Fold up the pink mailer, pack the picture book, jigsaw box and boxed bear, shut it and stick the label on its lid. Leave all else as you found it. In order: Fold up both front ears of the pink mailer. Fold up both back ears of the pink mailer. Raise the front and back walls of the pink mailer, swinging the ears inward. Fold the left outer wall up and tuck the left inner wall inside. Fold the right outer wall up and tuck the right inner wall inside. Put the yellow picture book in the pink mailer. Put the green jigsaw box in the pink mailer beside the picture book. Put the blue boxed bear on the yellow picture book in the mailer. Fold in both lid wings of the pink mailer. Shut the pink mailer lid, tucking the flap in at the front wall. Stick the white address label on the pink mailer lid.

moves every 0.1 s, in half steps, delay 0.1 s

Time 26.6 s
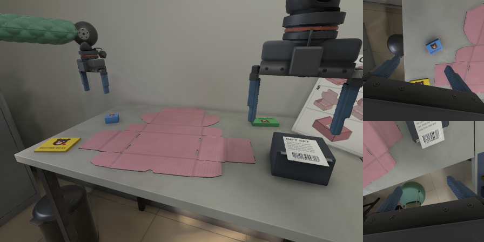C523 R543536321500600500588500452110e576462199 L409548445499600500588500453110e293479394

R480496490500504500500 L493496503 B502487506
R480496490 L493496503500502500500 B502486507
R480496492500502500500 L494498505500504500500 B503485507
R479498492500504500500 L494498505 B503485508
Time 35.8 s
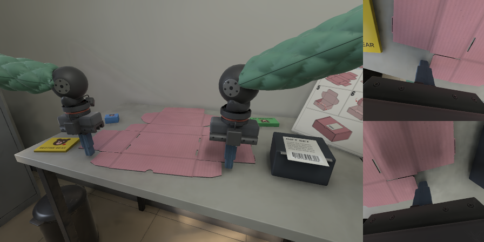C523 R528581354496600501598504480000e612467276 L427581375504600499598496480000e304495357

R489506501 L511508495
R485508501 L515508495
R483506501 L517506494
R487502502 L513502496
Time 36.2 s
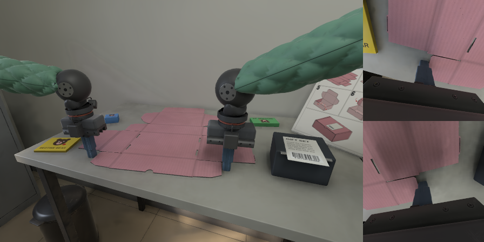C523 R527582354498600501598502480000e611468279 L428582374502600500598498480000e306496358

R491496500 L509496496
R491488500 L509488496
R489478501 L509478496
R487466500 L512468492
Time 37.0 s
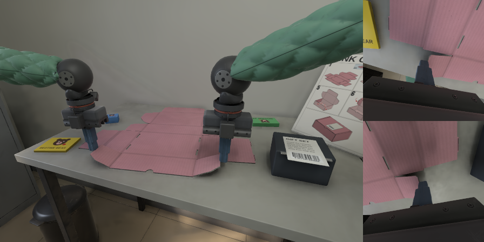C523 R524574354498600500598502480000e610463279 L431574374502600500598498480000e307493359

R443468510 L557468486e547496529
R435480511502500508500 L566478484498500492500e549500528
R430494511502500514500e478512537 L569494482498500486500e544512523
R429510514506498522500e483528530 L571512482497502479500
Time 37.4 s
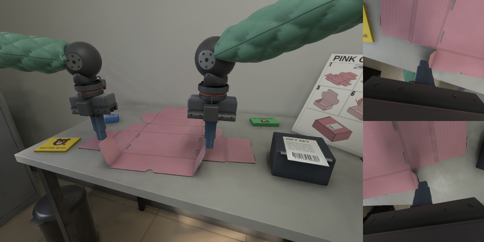C523 R514565357496600501598504479000e606460284 L441565372504600499598496480000e315490364

R435512513508500525500 L566518484495502476500
R442520508506500526500 L557520486496500473500
R449528504505500524500 L549528486497500475500
R460534504506500522500 L539534488496500478500
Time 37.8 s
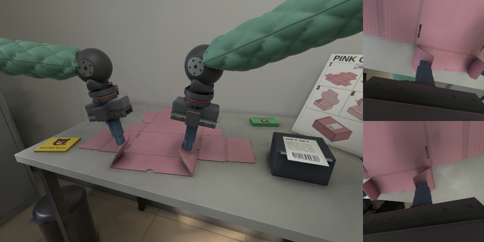C523 R500570360480598504596521480000e605467288 L455570369520598496596479480000e320496366

R470538503504500518500 L529536491496500482500
R481534502502500514500e500540504 L519534493498500486500
R489524501503500510500e496526506 L512524497498500487500
R493516499503500507500 L505516497
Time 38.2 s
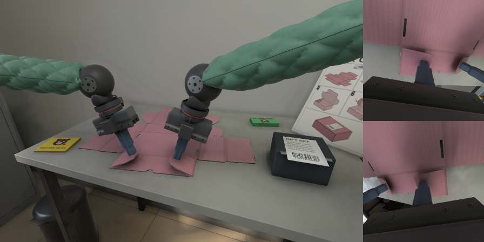C523 R493577361467594506592534481000e605476288 L462577367533594493592467481000e320504364

R495508498 L501508497500500496500
L501504497
R497504499
R497504499499500503500
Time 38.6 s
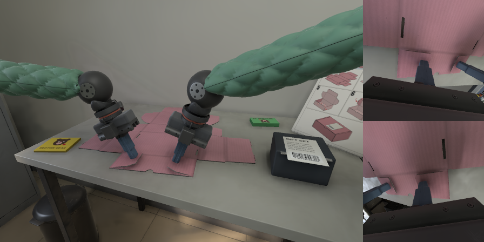C523 R493579361464593508591537481000e606477288 L463579367537593493591462481000e318506363

hold
hold
R505468496499500494500 L495468498500500504500e511480508
R514432498497500488500 L487432504501500511500e506454513
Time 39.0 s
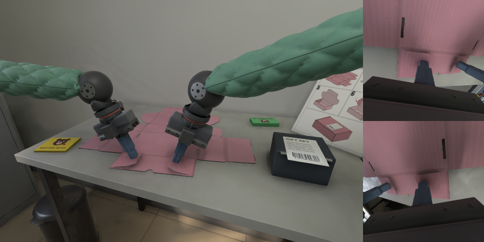C523 R493579361463593508591538481000e606478287 L463579367537593493591463481000e318506363

R533410513497500484500 L472410525503500516500
R554416530498500481500 L459416548505500520500
R574454553498500481500e489470510 L453454578505500520500
R587492571496500482500e484490521 L450494599502500519500
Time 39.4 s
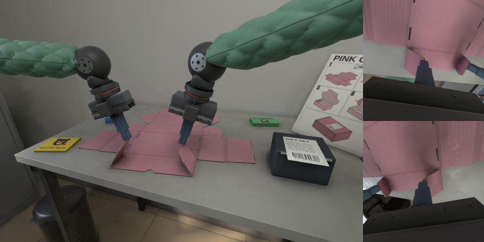C523 R500564364473596506594527481000e606467286 L457564373527596495594472481000e318495365

R593514582496500482500e479502530 L447514612502500519500
R593516584496500482500e476504534 L446516614504500518500
R593516582496500482500e473506537 L447514612506500517500
R589514579499500483500e471512541 L450516608506500517500
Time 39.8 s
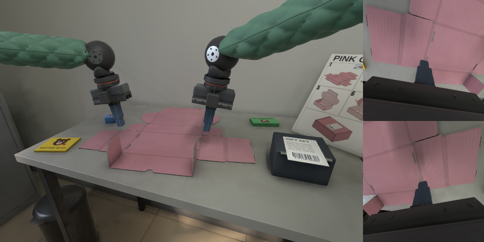C523 R519565381486599502597515480000e604465289 L446565396514599497597486480000e318491365

R582528583499500485500e465524548 L459528608504500513500
R568546581499500489500e460540555 L472544600503500510500
R549556574e458550556 L484554587
R529552557501500497500e463548547 L497550563
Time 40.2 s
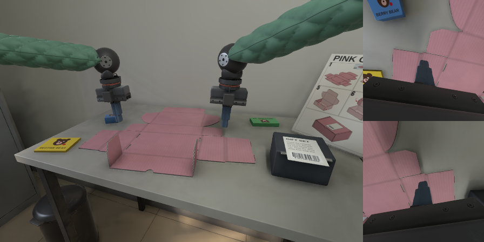C523 R536572399495600500598505480000e598468297 L438572419504600498598495480000e322491367

R512532530 L499530531
L501508506
hold
R500496496
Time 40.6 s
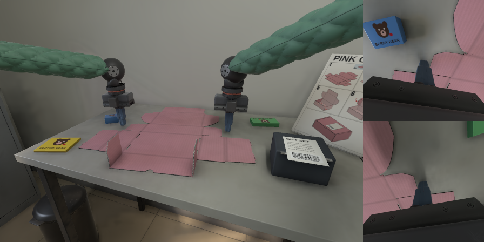C523 R540579407496600500598504480000e594472301 L437579428504600499598496480000e326495369

hold
hold
hold
L502496499
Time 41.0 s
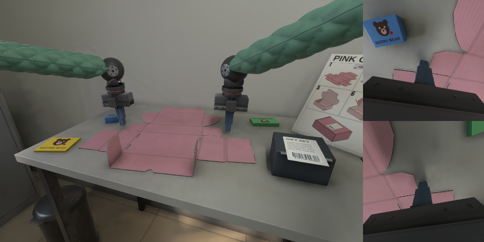C523 R540579407496600501598504480000e594473302 L437579428504600499598496480000e326495369

hold
hold
hold
hold
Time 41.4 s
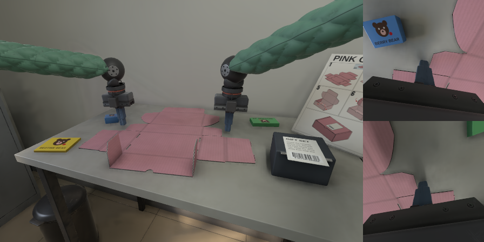C523 R540579407497600501598504480000e594472301 L437579428504600499598496480000e326495369

R496508500 L505510496
R491520500 L508520494
R488520499 L511520495
R489510501 L510510497
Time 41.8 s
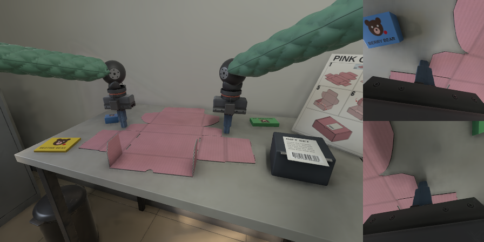C523 R539582407497600500598504480000e594474302 L439582427504600499598496480000e327496369

R487506500 L513506496
R485504501 L517506494
R487502500 L513504496
R491498500 L510498497
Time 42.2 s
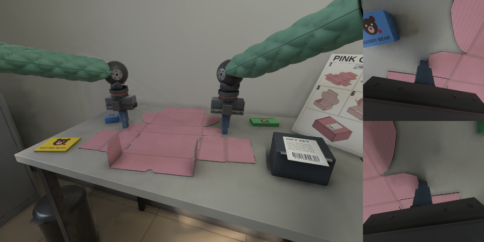C523 R537582407497600500598503480000e592475304 L440582427503600499598497480000e329497370

R491490500 L510492497e516500506
R491482500 L510482497
R487470500 L513470494
R484460499 L516460492
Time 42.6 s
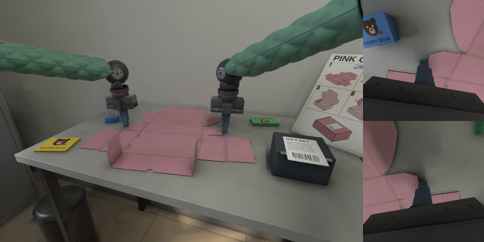C523 R537581408498600500598502480000e592474304 L440581427502600499598498480000e329495370

R476454500e486492513 L522454490
R468454502e480486518 L531454490
R458456505 L543456488
R448460507 L553460486e549492519
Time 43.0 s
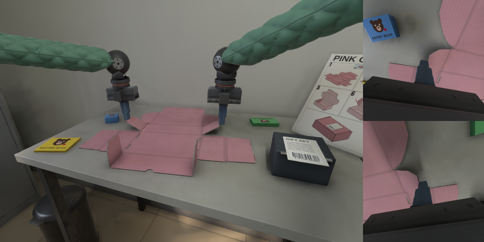C523 R534571408498600501598502479000e592469304 L444572426502600500598497480000e330492371

R438472510501500506500 L564472485499500494500
R432486510503500510500 L569486482497502490500
R428502512504498518500 L572502483497502484500
R430518511505498524500e484546521 L569518482496500478500
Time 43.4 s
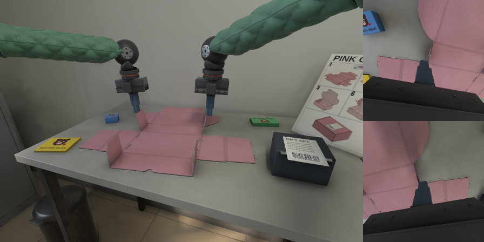C523 R521564411494600502598507479000e588466307 L456564424507600499598493480000e337489373

R436534511503500525500 L564534485494500474500
R443536510505500524500 L556536487495500476500
R454530506506500522500 L543532488496500478500e517544499
R465532501506500522500 L535532485497500479500
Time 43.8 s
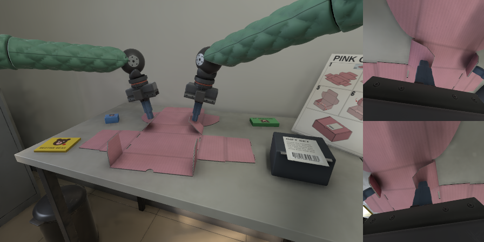C523 R509572414476597505595524480000e587475309 L469572422524597495595476481000e340498373

R475530499504500518500 L523530489499500483500
R486528498504500513500 L514528493498500487500
R491520500 L508520498499500489500
R496516500501500506500 L505514497
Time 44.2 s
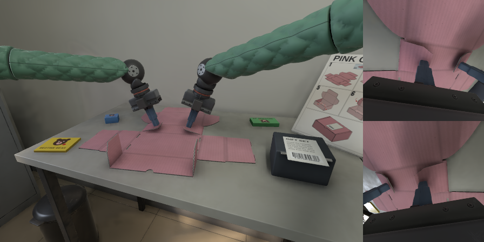C523 R504578414465593507592536481000e588484308 L473578420535593493592464481000e340504372

hold
hold
hold
R503484496499476503500e485512514 L495464498507500501500
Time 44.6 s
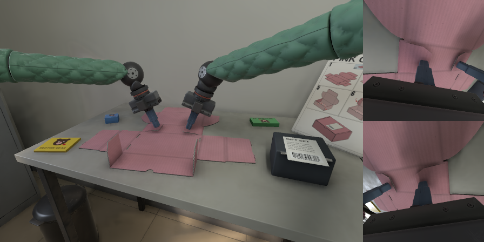C523 R504579414463593507591537481000e588486308 L474579420536593493591463481000e340506372

R507462497496452506500 L488426494518498505500e489456505
R509442496495436509500 L489404472528494507500
R513434494494426510500 L495408438533494509500
R517436494494422510500e448514545 L505442404533494509500
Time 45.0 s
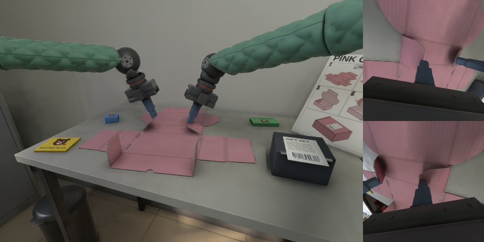C523 R505571414459591491590542513000e586487310 L472565417533594508593469479000e335498372

R521440499494422510540e438504552 L515476384530494508500
R529448501494422510540e433502554 L522494374529496506500
R537460504494422510540e428506554 L520494375528496507500
R547468506494422510540e423508557 L520496375528494507500
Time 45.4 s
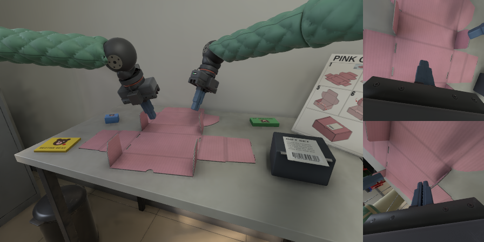C523 R511560414465587464566550556013e578486317 L475560393528591530595479476000e334492372

R551476509494424510540e421510553 L524496373528494509500
R546500507495432507533e423516548 L532504378528496509500
R536526505494440505500e421524544 L542514380528496509500
R514556502496464502500 L551522385528494507500
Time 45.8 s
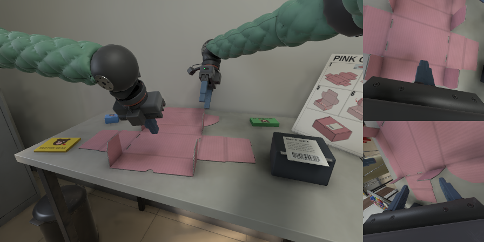C523 R520558416483583446526556578075e567486325 L480560367522584550597489476000e347493376

R495574498500486500500 L558532390528494507500
R488554494 L566540402528494507500e660554501
R496516495 L569546422523496507500e650546490
L569552458513498505500e608544486
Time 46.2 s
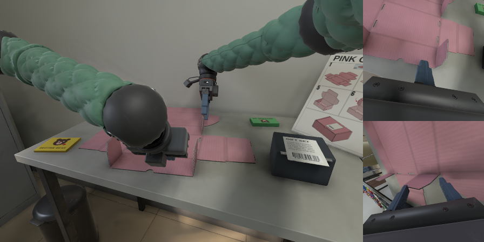C523 R520569417488582444516558580075e560492328 L493568346516573566598498479000e379503378

L561554493e564542485
L534534510e523524491
L510510506
hold
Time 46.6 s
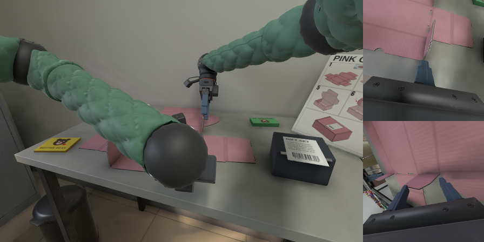C523 R520569416488582444516558580075e560492328 L504577344514571569598500480000e397510376

hold
L499498498
hold
L496496497
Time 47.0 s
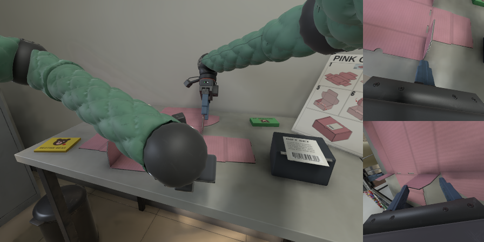C523 R520569416488582444516558580075e560492328 L504577343514571569598500480000e397510376

L495496498
L495496498
hold
hold
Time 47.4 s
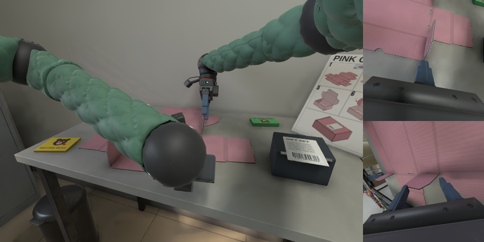C523 R520569416488582444516558580075e560492328 L503577343514571569598500480000e396510376

hold
R495500489 L503496510
R490500480 L505496520
R491500476502500499500 L504494522
R491498477504500498500 L502492519
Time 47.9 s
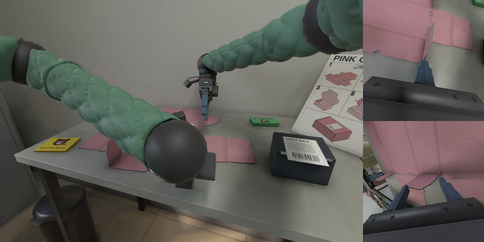C523 R519569415488582444516558580075e562492327 L504577345514571569598500480000e396509376

R493494481508500498500 L502484519e491484504
R494486483510500497500 L503476521
R495480476512500497500e521484488 L506470531
R492480470514500498500 L505470538
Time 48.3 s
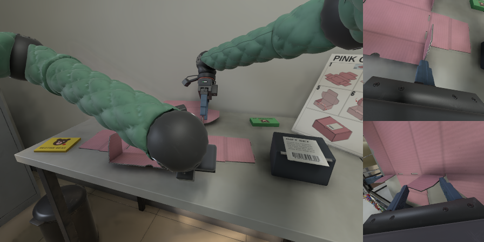C523 R519567412489585449517553583076e567490324 L505573348514571569598500479000e395506377

R489480463514500498500 L505470548
R489484459514500498500 L507474552
R488488457513500496500 L508480554e478482506
R489492454513500496500 L508484554e485480505
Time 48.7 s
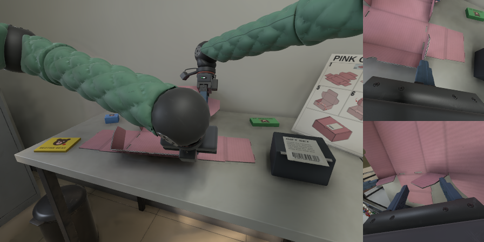C523 R517562407492592461518540590076e577484317 L506566355514571569598500480000e392501378

R488496452516500497500e535492470 L507490556e482488504
R489502450516500497500e535492468 L508498554e486494502
R488508446518500496500e535496468 L505506548e489498501
R488514446518500496500e534504468 L504512540
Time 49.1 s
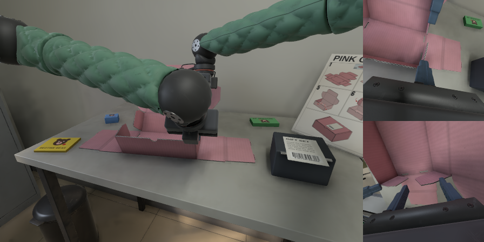C523 R515560399495597476520525595075e587479309 L508562364514571569598500480000e389497379

R489518450516500497500e525504474 L503514530
R490520456513500498500e521510479 L501516521500500500500
R493520466510500497500
R494522474507500497500 L497516504
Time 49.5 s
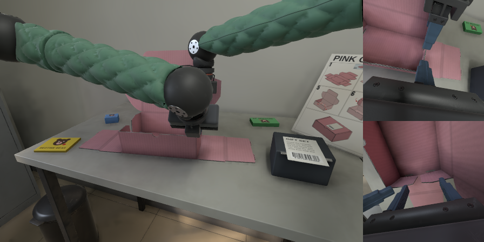C523 R513562390498600491520509598075e595477301 L509561370515570570598500480000e388495379

R494526483507500497500
R496528491510500497500
R497526495
hold
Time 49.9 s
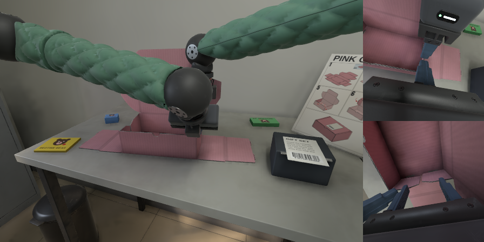C523 R513563387500600501520499598074e598478298 L509561371515569570598500480000e388495379

hold
R498524492498500501504 L488488470
L473466444
L436460455e453486505
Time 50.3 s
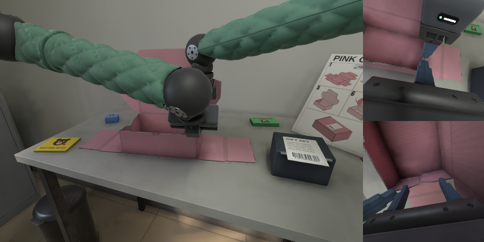C523 R513564387500600502520498598074e598478298 L509561369514570570598500480000e388495379

L395472484e402482505
L367486510e367484500
L365494523e354484492
R498526492497500499500 L366500531492500502500e345486481
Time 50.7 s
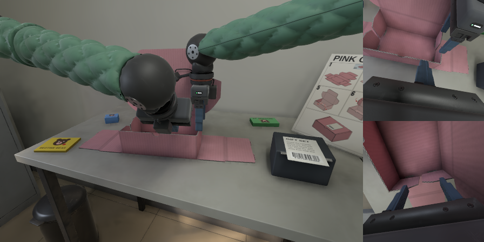C523 R513563387500600501520499598077e598478298 L490555364515570570598500479000e371492379

R498526492 L371502537482500504500e339484470
L375504544471498505500e339480460
L374504552465498506500e343474449
L377504552463500507500e352478442
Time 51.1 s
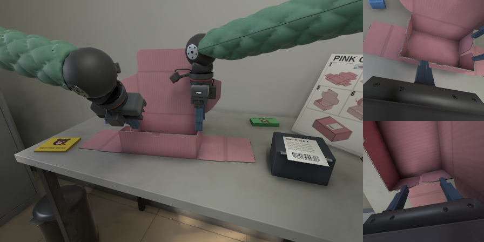C523 R513563387500600501520499598077e598478298 L463556372513578561598499480000e338488374

Re493514512 L381506553463502507500e371478440
L384512558463500507500e392486441
L390516562463500507500
L398530569463500507500
